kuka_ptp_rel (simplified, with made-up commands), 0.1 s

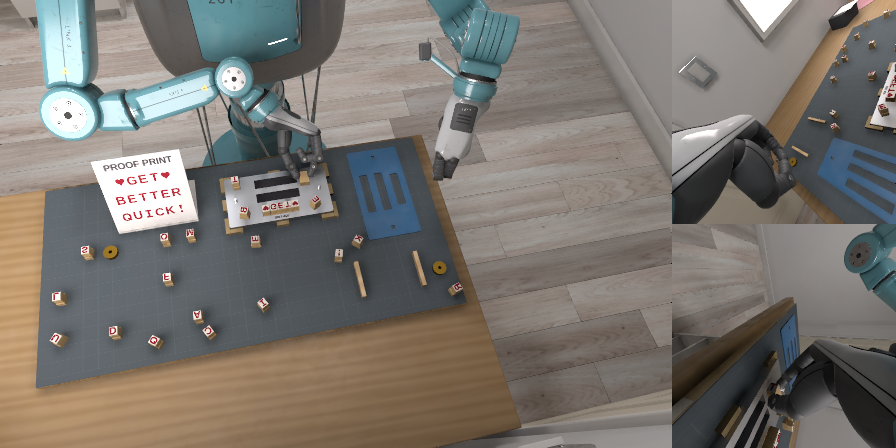R joints 46 21 -88 121 -3 -64 -1, 366 57 49, 67 -2 -74, 3 100 0, 5, tips 15 32 124, 16 60 126, 6 44 74. L joints 33 37 -7 121 49 -95 5, 482 270 184, 0 0 -100, -91 42 0, 0, tips 17 -42 106, 19 -54 107, 7 -44 68. Torso joints 294. Base. Camera 868 -30 876, -41 14 -90, 22 97 5

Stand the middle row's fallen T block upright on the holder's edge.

R: GRIP(3.9)
R: SET_index({index_x 0.7, index_y -2.6, index_z -0.8})
